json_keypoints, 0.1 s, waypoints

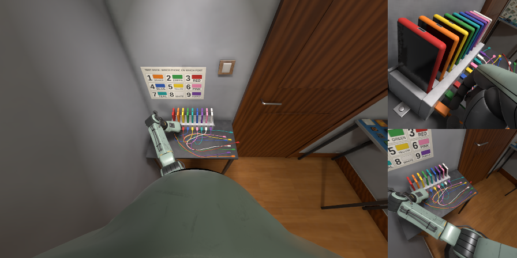R 669 164 816, 21 11 -97, 22 -97 -6, 2, tips 19 40 129, 25 70 131, 8 54 76, -13 51 67. Base. Camera 103 2 1644, 58 1 -82, 2 -100 0
{"arm": {"points": [643.7, 151.1, 932.2, 666.7, 175.3, 816.4, 671.6, 153.5, 815.0], "thumb": [18.6, 40.3, 129.4], "index": [25.3, 69.5, 131.1], "middle": [8.2, 54.1, 76.1], "ring": [-13.5, 51.2, 67.4]}, "base": [0.0, 0.0, 0.000]}

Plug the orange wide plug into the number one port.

{"arm": {"points": [633.9, 152.9, 954.1, 656.3, 178.9, 838.4, 661.9, 153.4, 836.7], "thumb": [19.6, 37.3, 129.4], "index": [24.3, 73.6, 131.1], "middle": [8.2, 53.1, 80.1], "ring": [-13.5, 50.2, 70.4]}, "base": [-0.1, 0.0, 0.001]}
